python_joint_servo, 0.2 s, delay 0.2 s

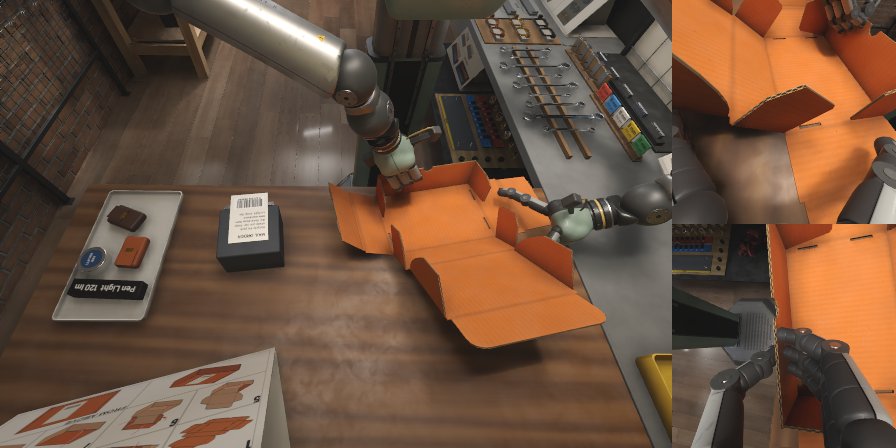R joints 92 47 -116 125 -43 3 157, 361 -74 62, -15 47 -87, 99 13 -10, 0, tips 0 -11 144, 23 1 143, 0 5 145, -23 9 146. L joints 50 49 -69 84 -56 31 112, 501 124 29, -10 -84 -54, -99 11 1, 126, tips 0 102 125, 23 -101 129, 0 -101 130, -23 -101 129. Torso joints 784. Base. Camera 814 -270 612, -52 4 -86, 6 100 2
right.servo_j([1.597, 0.822, -2.031, 2.183, -0.758, 0.057, 2.740])
right.gripper.move(0.000)
right.move_thumb(0.000, -0.011, 0.144)
right.move_index(0.023, 0.001, 0.143)
right.move_middle(0.000, 0.005, 0.145)
right.move_ring(-0.023, 0.009, 0.146)
left.servo_j([0.867, 0.860, -1.197, 1.468, -0.979, 0.533, 1.956])
left.gripper.move(0.126)
left.move_thumb(0.000, 0.102, 0.125)
left.move_index(0.023, -0.101, 0.129)
left.move_middle(0.000, -0.101, 0.130)
left.move_ring(-0.023, -0.101, 0.129)
torso.move(0.784)
base.move(0.000, 0.000, 0.000)

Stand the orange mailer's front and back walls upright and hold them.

right.servo_j([1.587, 0.784, -2.027, 2.112, -0.777, 0.136, 2.752])
right.move_thumb(0.000, 0.015, 0.128)
right.move_index(0.023, -0.009, 0.138)
right.move_middle(0.000, -0.010, 0.138)
right.move_ring(-0.023, -0.007, 0.139)
left.servo_j([0.870, 0.860, -1.197, 1.465, -0.981, 0.535, 1.956])
left.move_thumb(0.000, 0.103, 0.125)
left.move_index(0.023, -0.102, 0.129)
left.move_middle(0.000, -0.102, 0.128)
left.move_ring(-0.023, -0.102, 0.128)
